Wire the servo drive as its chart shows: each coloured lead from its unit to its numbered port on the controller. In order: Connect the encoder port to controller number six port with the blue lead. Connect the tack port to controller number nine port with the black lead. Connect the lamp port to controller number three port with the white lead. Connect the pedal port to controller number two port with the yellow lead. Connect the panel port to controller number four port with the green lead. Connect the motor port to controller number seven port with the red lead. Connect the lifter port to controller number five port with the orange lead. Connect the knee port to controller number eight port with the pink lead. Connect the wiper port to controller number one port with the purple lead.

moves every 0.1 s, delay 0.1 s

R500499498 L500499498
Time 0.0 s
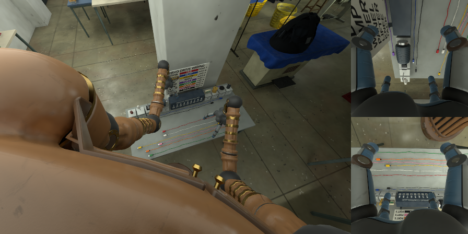C562 R585708347500600500411500545196t500390679i609500679m500609679r391500679e571669248 L482712426500600500590500455195t500610679i610500679m500390679r390500679e468660323 E527562

B501497503
B503491511
B505482521
B508473532
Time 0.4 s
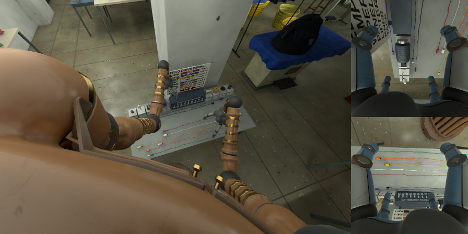C562 R585707347500600500411500545196t500390679i609500679m500609679r391500679e571669247 L483713426500600500590500455195t500610679i610500679m500390679r390500679e469660324 E527562

R504500498 B511464542
L503498498 B513457550
B515451557
B518445564
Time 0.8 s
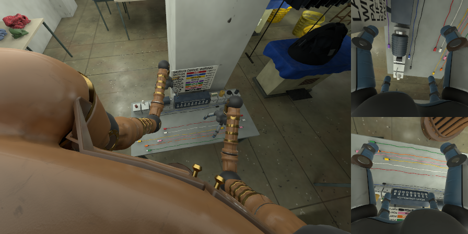C562 R586708347500600500411500545196t500390679i609500679m500609679r391500679e572669248 L483712426500600500590500455195t500610679i610500679m500390679r390500679e469660323 E527562

B520441570
B521439573
B521438575
B522437575
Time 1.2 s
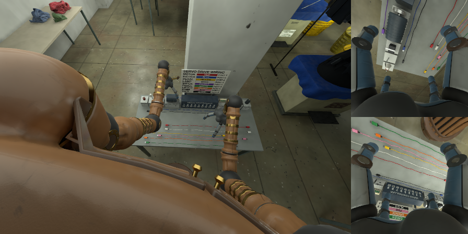C562 R585708347500600500411500545196t500390679i609500679m500609679r391500679e568669248 L483712426500600500590500455195t500610679i610500679m500390679r390500679e468660326 E527562

B521438574
B520440571
B519444567
B517449561
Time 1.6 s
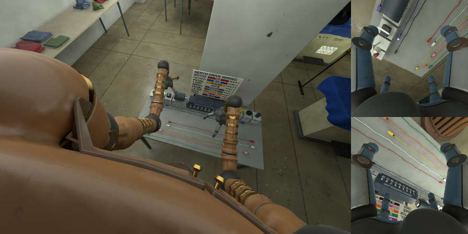C562 R585708347500600500411500545196t500390679i609500679m500609679r391500679e568669248 L482712426500600500590500455195t500610679i610500679m500390679r390500679e467660326 E527562

B514455554
B512461546
B510469537
B507478526
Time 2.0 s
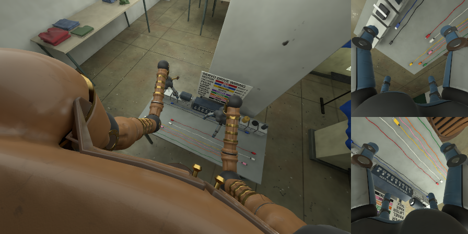C562 R584708347500600500411500545196t500390679i609500679m500609679r391500679e568669248 L482712426500600500590500455195t500610679i610500679m500390679r390500679e467660325 E527562

B504486516
hold
hold
B500500500
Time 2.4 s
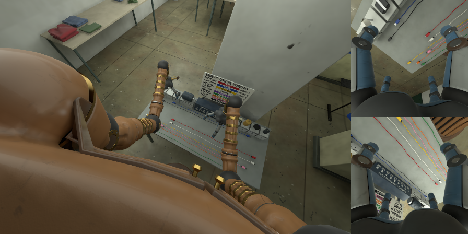C562 R584708347500600500411500545196t500390679i609500679m500609679r391500679e570669248 L482712426500600500590500455195t500610679i610500679m500390679r390500679e467660323 E527562

E490495
E465484
E434470
E413461
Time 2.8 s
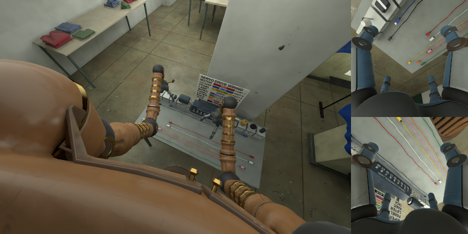C560 R576708352500600500407500537196t500390679i609500679m500609679r391500679e570669253 L467713423500600500593500463195t500610679i610500679m500390679r390500679e461660320 E522560

E411460
E432469
hold
hold
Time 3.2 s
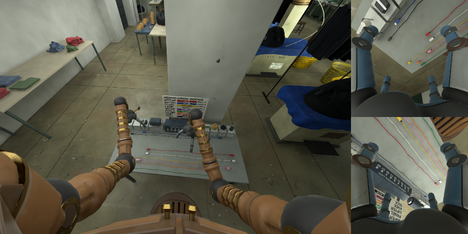C551 R531711367500600500400500503196t500390679i609500679m500609679r391500679e559672272 L404716396500600500600500497195t500610679i610500679m500390679r390500679e434663297 E502551

hold
hold
hold
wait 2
R506495499502499499500 L502495498498507504500
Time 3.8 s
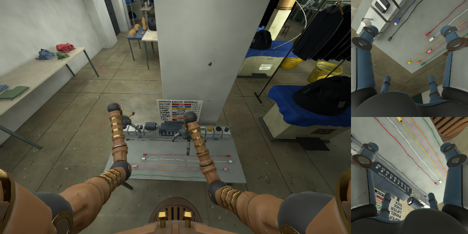C550 R526711368500600500400500500196t500390679i609500679m500609679r391500679e558672273 L399716392500600500600500501195t500610679i610500679m500390679r390500679e432663295 E500550

R512491500505497498500 L503490497496515508500
R519487501507496497500 L505485496494523512500
R524484502509495495500 L506482495492529516500
R526483503509494495500 L506481495491532518500
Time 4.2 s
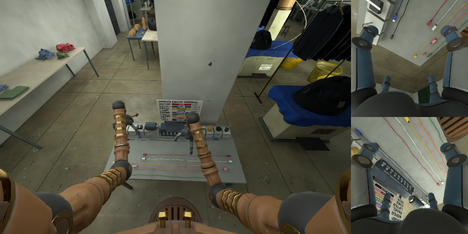C550 R532707369504600508400504495196t500390679i609500679m500609679r391500679e559673270 L400711391485599495595513473195t500610679i610500679m500390679r390500679e433663295 E500550

R526483502509494495500 L506480494491532517500
R525482503510494495500 L506481494491531517500
R525483502510495495500 L506482494491531518500
R525483502510495495500 L506482494492532518500
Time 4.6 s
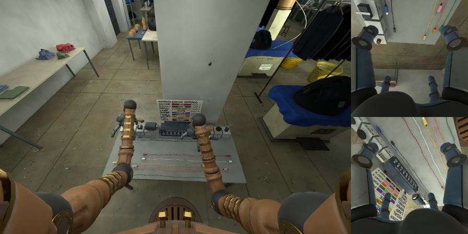C550 R543699372509597523402512487196t500390679i609500679m500609679r391500679e561675264 L400703389457590497564528429195t500610679i610500679m500390679r390500679e435665291 E500550

R525483502510494494500 L505482494492532517500
R526483502510495494500 L504482494491532518500
R525483502510495495500 L504482493491531518500
R525483503510494495500 L504482493492531518500
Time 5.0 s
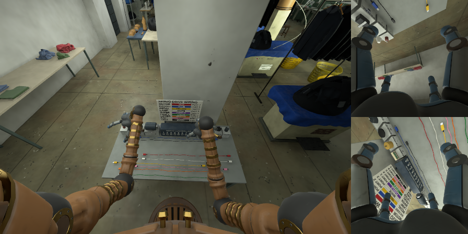C550 R555691374514591538404523481196t500390679i609500679m500609679r391500679e562676257 L402694388437577512513527405195t500610679i610500679m500390679r390500679e437670281 E500550

R525483503510494495500 L504482493492532518500
R525483502510495495500 L504482493492532518500
R525483502510495495500 L503482493492532518500
R525484502510495495500 L502482492493532517500
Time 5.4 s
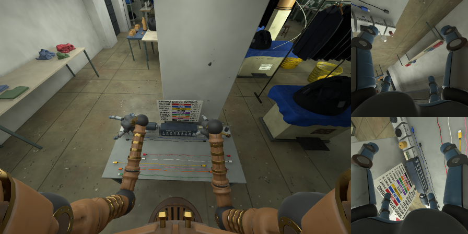C550 R566683376516584553409533476196t500390679i609500679m500609679r391500679e563677250 L403686387431562537460510409195t500610679i610500679m500390679r390500679e441675264 E500550

R525484503510495495500 L502482493493532517500
R524483503510495495500 L501483493493531517500
R524484503510495495500 L501483493493531517500
R522485502509495495500 L501483494494530516500
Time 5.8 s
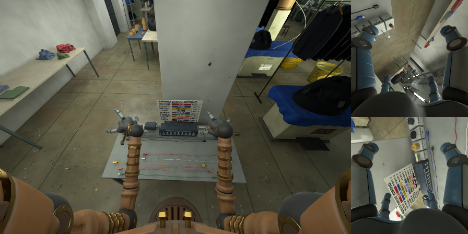C550 R577676379517574565413543474196t500390679i609500679m500609679r391500679e563677244 L404678385441552561423484439195t500610679i610500679m500390679r390500679e446677246 E500550

R522486502508495496500 L500484494494527515500
R521486502509495496500 L499484494494526514500
R520486502509496496500 L500485495494526513500
R520486502508496496500 L500484495494526513500
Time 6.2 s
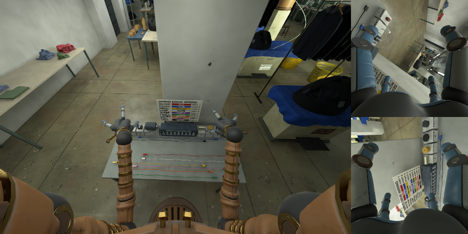C550 R586670381515564575419552473196t500390679i609500679m500609679r391500679e563677239 L405670384459548577411460478195t500610679i610500679m500390679r390500679e449676235 E500550

R520486502508496496500 L500484495494527513500
R520487501508496496500 L500484495494526513500
R515490501507496497500 L499487496495520510500
R510493500505498498500 L500492497497513506500
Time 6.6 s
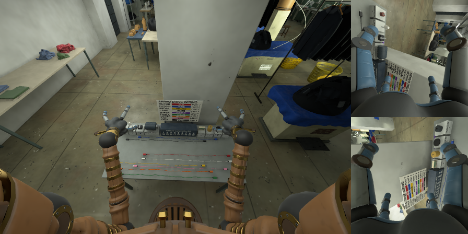C550 R594664383514555582423559474196t500390679i609500679m500609679r391500679e564676236 L406664382479550584418444513195t500610679i610500679m500390679r390500679e447676234 E500550

L500496498499506503500
hold
R500499499
R500499499
hold
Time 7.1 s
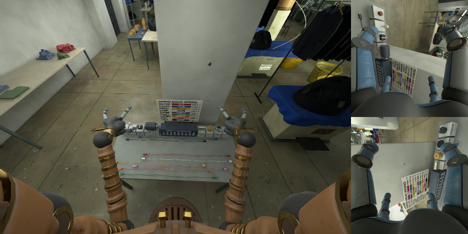C550 R597662383514551585425561475196t500390679i609500679m500609679r391500679e564676235 L407662382486551585424439524195t500610679i610500679m500390679r390500679e446676236 E500550

hold
R499499498
L500499498
R500499498500499500500
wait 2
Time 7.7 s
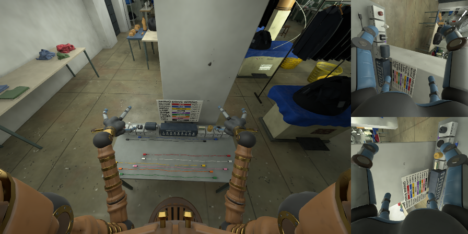C550 R597662383513551585425561475196t500390679i609500679m500609679r391500679e564676235 L407662382486551585424439524195t500610679i610500679m500390679r390500679e446676236 E500550

R500500499
R500502499 L500502499
R500507499e500508501 L500507498e501508502
R500512498e500515502 L500512498e501515503
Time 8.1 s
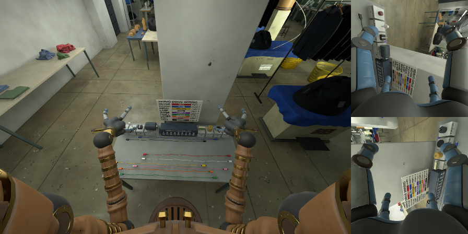C550 R597663383513551585425561475196t500390679i609500679m500609679r391500679e564676235 L407663382486551585424439524195t500610679i610500679m500390679r390500679e446676235 E500550

R500517498e500519502 L499516499e500520503
R500520499e500520501 L500520499e500520501
R500525499e500521499 L500525499e500521499
R500524499e500521499 L500524499e500521499
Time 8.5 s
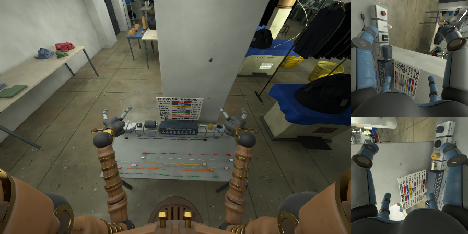C550 R597663383513551585425561474196t500390679i609500679m500609679r391500679e563675235 L407663382486551585424439524195t500610679i610500679m500390679r390500679e447675235 E500550

R500522499e500520500 L500522498e500520500
R500519498e500520501 L500519498e500520501
R500518498e500520502 L500518499e499520502
R500519499e500520502 L500519499e499520502
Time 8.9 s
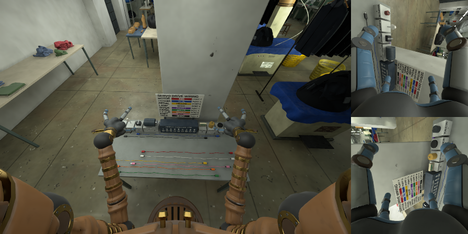C550 R597664383513551585425561475196t500390679i609500679m500609679r391500679e563675234 L407664382486551585424439524195t500610679i610500679m500390679r390500679e447675235 E500550

R500520499e500520501 L500521499e500520501
R500519499e500520501 L500519499e500520502
R500519499e500520501 L500518498e499520502
R500520499e501520501 L500519498e499520501
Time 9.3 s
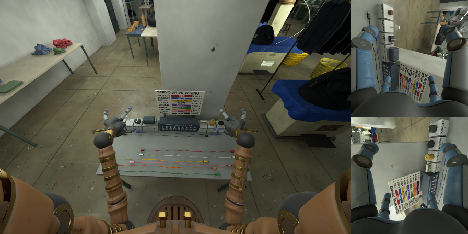C550 R597664383513551585425561475196t500390679i609500679m500609679r391500679e563675234 L407664382486551585424439524195t500610679i610500679m500390679r390500679e447675235 E500550

R500518498e501520502 L500519499e499520502
R500518498e500520502 L500518499e499520503
R500520499e500520501 L500520499e500520502
R500519499e500520502 L500519499e500520502
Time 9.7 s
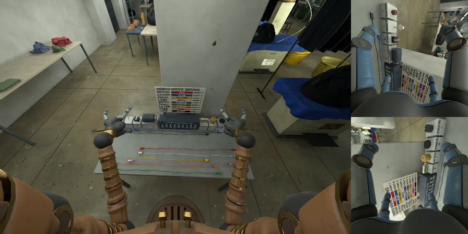C550 R597664383513551585425561475196t500390679i609500679m500609679r391500679e563675234 L407664382486551585424439524195t500610679i610500679m500390679r390500679e447675235 E500550

R500519499e500520501 L500519499e499520501
R500519499e500520501 L500519499e499520501
R500519499e500520501 L500519498e500520501
R500517499e501520502 L500517498e499520502
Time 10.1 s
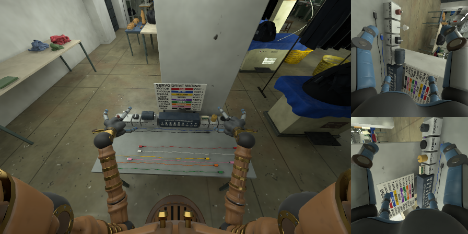C550 R597664383513551585425561475196t500390679i609500679m500609679r391500679e563675234 L407664382486551585424439524195t500610679i610500679m500390679r390500679e447675235 E500550

R500513499e501520504 L500514499e498520505
R500508499e501515505 L500509499e498515505
R500504499 Le499507503
hold
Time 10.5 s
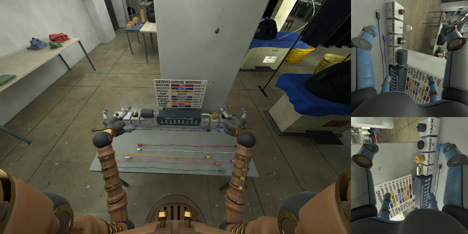C550 R597662383513551585425561475196t500390679i609500679m500609679r391500679e564676235 L407662382486551585424439524195t500610679i610500679m500390679r390500679e446676236 E500550

hold
hold
hold
R500507503499500500500t500502500i498500500m500498500r502500500 L501507504499501500500t500498500i498500500m500502500r502500500
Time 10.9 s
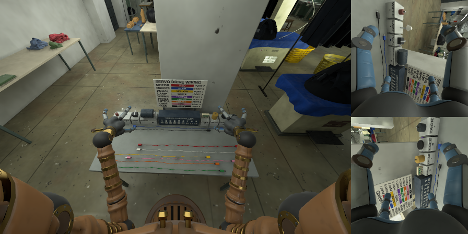C550 R597662383513551585425561475196t500390679i609500679m500609679r391500679e564676235 L407662382486551585424439524195t500610679i610500679m500390679r390500679e446676236 E500550

R501515507497500501500t500505500i495500500m500495500r505500500 L502515509497502500500t500495500i495500500m500505500r505500500
R502523511496499501500 L503524514496502500500i495500500m500505500r505500500
R503530514495498500500t500504500i496500500m500496500r504500500 L504530517495502500500t500496500i495500500m500505500r505500500
R504532515495498500500t500503500i496500500m500496500r504500500 L505532518495503499500t500497500i495500500m500504500r505500500
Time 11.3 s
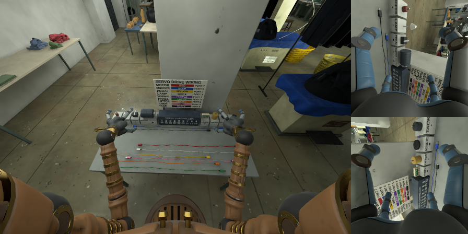C550 R597670387512555582425559471190t500395679i604500679m500604679r396500679e564677238 L408671387488555582425441529190t500605679i605500679m500396679r395500679e445677239 E500550

R504532514495498501500t500503500i496500500m500496500r504500500 L505532518494503499500t500497500i495500500m500504500r504500500
R503532514495498501500t500503500i496500500m500496500r504500500 L504532518494503500500t500497500i496500500m500504500r504500500
R503531515495499500500t500503500i496500500m500496500r504500500 L504532518495503500500t500497500i496500500m500504500r504500500
R503532514494499500500t500503500i496500500m500496500r504500500 L505532518495503500500t500497500i496500500m500504500r504500500
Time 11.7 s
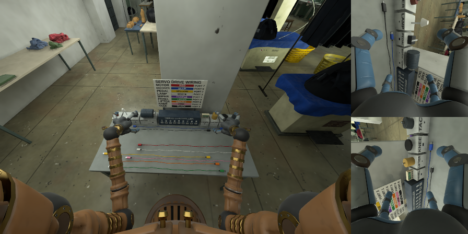C550 R599685394508562578425556464180t500399679i599500679m500599679r401500679e565677244 L410686395492563578426444538180t500601679i598500679m500401679r401500679e443677245 E500550

R503532514494498501500t500503500i496500500m500496500r504500500 L505532518495503500500t500497500i496500500m500504500r504500500
R503532515495498501500t500503500i496500500m500496500r504500500 L504531518495503499500t500497500i496500500m500504500r504500500
R504532515495499500500t500503500i496500500m500496500r504500500 L504532518494502499500t500497500i496500500m500504500r504500500
R503532515494499500500t500503500i496500500m500496500r504500500 L504532518494502500500t500496500i496500500m500504500r504500500
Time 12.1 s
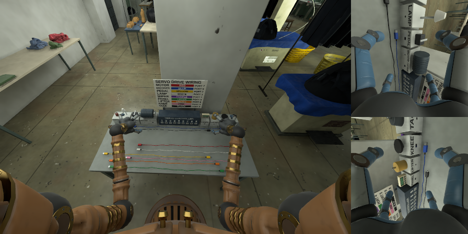C550 R600701401506569573426552457171t500404679i594500679m500594679r406500679e566676251 L412701404497569573427448545171t500597679i594500679m500406679r406500679e441676253 E500550

R503531515494498501500t500503500i496500500m500496500r504500500 L504532518495503500500t500496500i496500500m500504500r504500500
R503531515495498501500t500503500i496500500m500496500r504500500 L504531518495503500500t500496500i496500500m500504500r504500500
R503531514495499500500t500503500i496500500m500496500r504500500 L504531518495503500500t500497500i496500500m500504500r504500500
R503529513495499500500t500504500i496500500m500496500r504500500 L504529517495503500500t500497500i496500500m500504500r504500500
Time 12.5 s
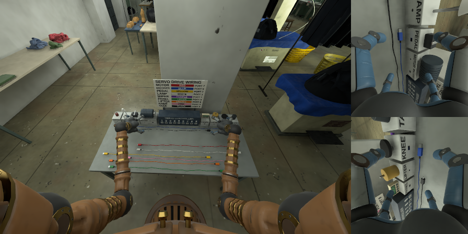C550 R601716408503575567426547451163t500408679i590500679m500590679r410500679e568675261 L414716413500575567430453553161t500592679i589500679m500411679r411500679e438675263 E500550

R503526512496498500500t500504500i496500500m500496500r504500500 L504525515495502500500t500497500i495500500m500504500r504500500
R502519508497499500500t500504500i496500500m500496500r504500500 L503518511497501500500t500496500i495500500m500504500r504502500
R501511505498500500500t500503500i496500500m500496500r504500500 L501511508498500500500t500496500i495500500m500504500r504503500
R500504502t500503500i496500500m500496500r504500500 L500505503t500496500i495500500m500504500r504503500
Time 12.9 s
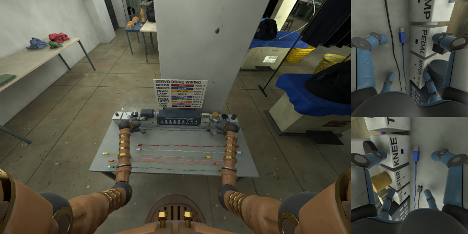C550 R602726413502578562427544447153t500413679i585500679m500585679r415500679e569674269 L415726418502578562432456558153t500587679i584500679m500415679r419497679e436673272 E500550

R500501500t500503500i496500500m500496500r504500500 L500503502499499500500t500496500i495500500m500505500r505503500
Rt500504500i496500500m500496500r504500500 Lt500496500i495500500m500505500
Rt500504500i496500500m500496500r504500500 L499502501t500496500i495500500m500505500r505502500
Rt500504500i496500500m500496500r504500500 Lt500496500i495500500m500505500r505502500
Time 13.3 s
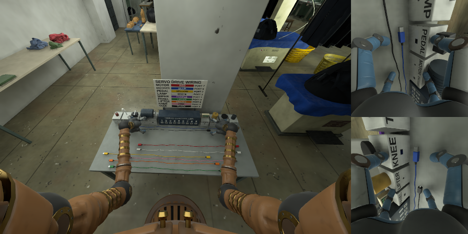C550 R602727414502579562427544447144t500417679i581500679m500581679r419500679e570673271 L416727419504578563432456558142t500582679i578500679m500420679r421498679e435673273 E500550

Rt500504500i495500500m500496500r505500500 Lt500496500i495500500m500505500
R501500499499500500500t500503500i495500500m500495500 Lt500496500i495500500m500505500
Rt500503500i495500500m500495500r505500500 Lt500496500i495500500m500505500
Rt500503500i495500500m500495500 Lt500496500i495500500m500505500
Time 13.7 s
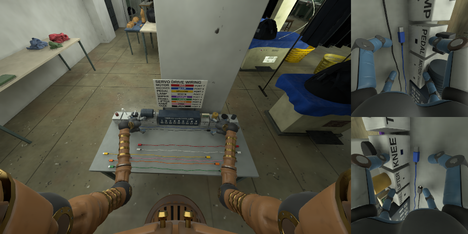C550 R603727414502579562427543447135t500421679i575500679m500576679r420499679e570673271 L416727419504577563432456558132t500578679i572500679m500426679r421497679e435673273 E500550

R500501499500500500500t500504500i495500500m500495500r505501500 Lt500496500i495500500m500505500r501503500
Rt500504500i495500500m500495500r505501500 Lt500495500i495500500m500505500
Rt500504500i495500500m500495500r505501500 Li495500500m500505500r501503500
Rt500504500i495500500m500495500r505501500 Lt500495500i495500500m500505500
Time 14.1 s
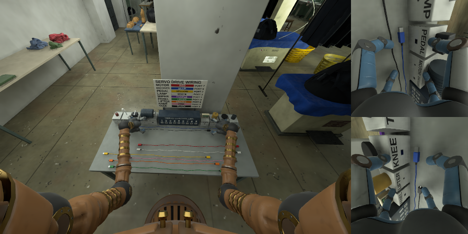C550 R603727414502578562427544447127t500423679i570500679m500570679r422499679e570673271 L415727419504577563432456558124t500575679i567500679m500432679r421497679e435673273 E500550

Rt500505500i495500500m500495500r505501500 Lt500495500i495500500m500505500r501503500
Ri495500500m500495500r505501500 Lt500495500i495500500m500505500
R500501499t500505500i495500500m500495500r505501500 Lt500495500i495500500m500505500
Rt500505500i495500500m500495500r505501501 Li495500500m500505500
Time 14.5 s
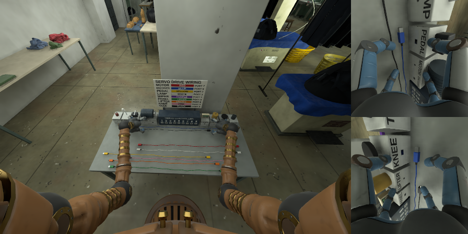C550 R603727414502578562427544447120t500425679i564500679m500564679r423499679e570673271 L415726419503577563432455558117t500574679i561500679m500437679r420497679e435673273 E500550

Rt500505500i495500500m500495500r506501501 Lt500495500i495500500m500505500
Rt500505500i495500500m500495500r505501500 Li495500500m500505500
Rt500505500i495500500m500495500 Li495500500m500505500
Ri494500500m500494500 Lt500500499i495500500m500505500
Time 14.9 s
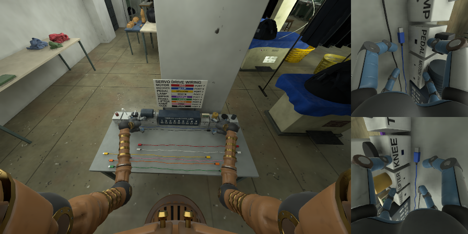C550 R603726414502578562427544447112t500427679i558500679m500559679r424499679e570673271 L415726419503577563432455558111t500573679i555500679m500443679r421497679e435673273 E500550

Rt500505500i494500500m500494500r505501500 Li495500500m500506500
Ri494500500m500494500 Li495500500m500505500
Ri494500500m500494500 Li495500500m500505500
Ri494500500m500494500r505500500 Lt500499501i495500500m500505500
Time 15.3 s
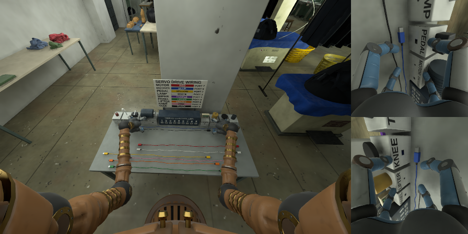C550 R603726414502578562427544447104t500428679i551500679m500552679r425500679e570673271 L416727419504577563432456558105t500574678i549500679m500449679r421497678e435673273 E500550

Rt500500499i494500500m500494500 Li495500500m500505500
Ri494500500m500494500 Li495500500m500505500
Ri494500500m500494500r500501500 Li495500500m500505500
Rt500501500i494500500m500494500 Lt500499500i495500500m500505500
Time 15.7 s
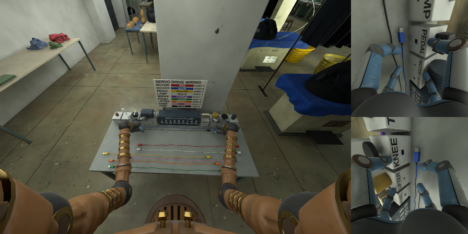C550 R603726414502578562427544447098t500427678i544500679m500545679r425498679e570673271 L415727419503577563432456558100t500575679i543500679m500455679r421497678e435673273 E500550

Ri494500499m500494499 Li495500500m500505500
Ri494500500m500494500 Li495500500m500505500
Ri495500500m500495500 Li495500500m500505500
Ri495500500m500495500 Li495500500m500506500
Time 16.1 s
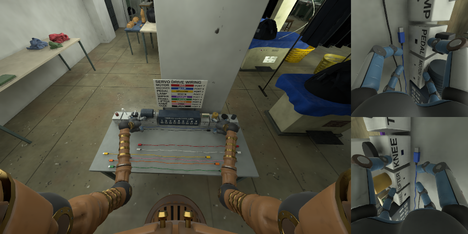C550 R603726414502578562427544447091t500427678i538500679m500538679r424498679e570673271 L416727419503577563432456558094t500575679i538500679m500461679r421497678e435673273 E500550

R499508502i495500500m500495500 L499508504497498501500i495500500m500506500
R498518507498500500500i495500500m500495500 L497519510495497501500i494500500m500506500
R497526509t500501500i495500500m500495500 L496527513494496501500i494500500m500506500
R497530509t500501501i495500500m500494500r501503501 L497533514i494500500m500506500
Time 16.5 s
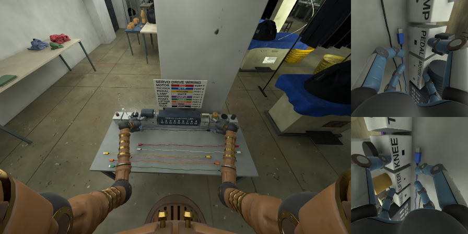C549 R603727417502577563428545448088t500425678i533500679m500533679r422497678e570673274 L415727422504576564432455558088t500575679i533500679m500467679r420495677e435672276 E500550

R498532508t500502501i495500500m500494500r502504501 L499535513t500499500i494500499m500506499
R499533507t500502501i494500500m500494500r502505501 L500536512t500499501i494500500m500506500
R499533504t500503501i494500500m500494500r502506501 L501536511t500499501i495500500m500506500
R499531502i494500500m500494500 L501535509t500498501i495500500m500505500r506504503
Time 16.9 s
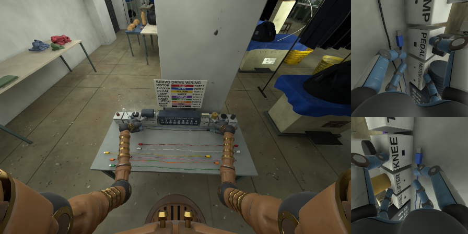C549 R603730422504573568429550451088t500418677i526500679m500525679r415492677e570673278 L414729427505572570433450555085t500580678i525500679m500474679r414496676e435672279 E500550

R499530500t500505502i494500500m500494500r503508502 L502534507t500498501i494500500m500506500
R499529497t500505502i494500500m500494500 L501533504i494500500m500506500
R500528491i494500500m500494500r503510502 L501532498i494500500m500506500
R500527484t500506501i494500499m500494499r503511501 L500531491t500496501i494500500m500506500
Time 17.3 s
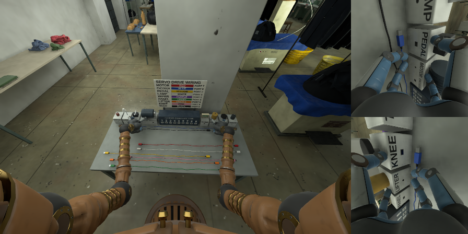C549 R602731420505572569430552451086t500414678i519500680m500519680r410489677e569674275 L414730425504571570433450555083t500583678i518500679m500481679r413500675e435673277 E500550

R501525478t500508501i494500499m500494499r503510501 L499530484t500495501i494500500m500506500r507499504
R502524473t500514501i496500497m500495497r509511502 L498529480t500489501i496500497m500504497r513496503
R501522474t500520502i494500496m500494496r517511503 L499526479t500482501i494500495m500506495r520493503
R500521478t500523503 L499525481t500479502
